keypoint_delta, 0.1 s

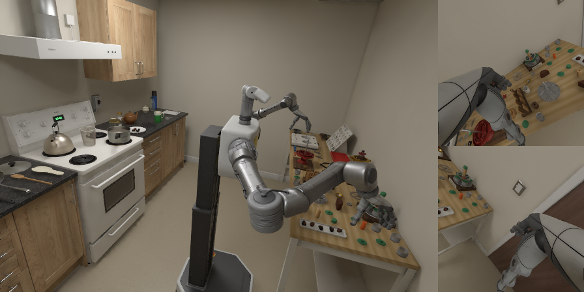R 600 529 693, 0 100 0, 100 0 7, 104, tips 9 -10 133, 25 112 135, 6 113 135, -11 113 131. L 631 469 1621, 0 100 0, -97 0 23, 104, tips 9 10 133, 25 -112 135, 7 -113 135, -11 -113 131. Base. Camera 1772, 3 37 93, 100 -9 0

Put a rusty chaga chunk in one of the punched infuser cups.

R501500502500500499500500499t500500500i500500500m500500500r500500500 L501501502500500499500500499 B511541497
